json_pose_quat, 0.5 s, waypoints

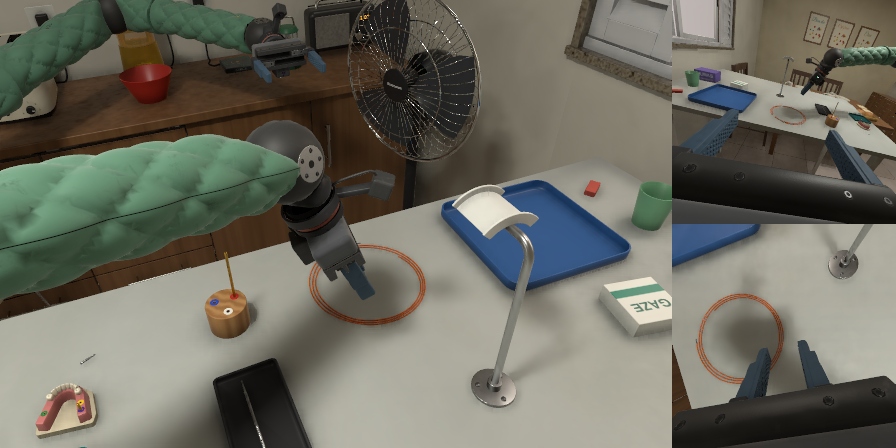R 806 -383 989, 40 2 -91, 4 -100 0, 35. L 809 164 1076, 21 -97 -7, -98 -21 1, 110. Camera 688 -839 1438, 15 78 -61, 98 -22 -3
{"right": {"position": [0.806, -0.383, 0.989], "rotation": [0.006, -0.978, -0.019, -0.207], "gripper": 0.035}, "left": {"position": [0.809, 0.164, 1.076], "rotation": [0.429, 0.571, -0.457, 0.529], "gripper": 0.110}}

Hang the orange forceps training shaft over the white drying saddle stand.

{"right": {"position": [0.835, -0.370, 0.932], "rotation": [0.001, -0.989, -0.019, -0.148]}, "left": {"position": [0.809, 0.164, 1.075], "rotation": [0.429, 0.571, -0.457, 0.530]}}
